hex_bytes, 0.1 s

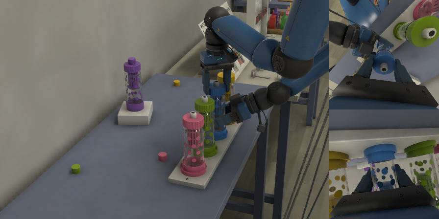R 129 720 1382, -90 43 9, -10 -1 -99, 60. L 139 609 1380, 0 100 0, -97 0 -24, 56. Base. Camera 793, -2 44 90, 100 4 0

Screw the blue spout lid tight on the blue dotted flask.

8008008008008008007E1800801800818806AA97E8800800800
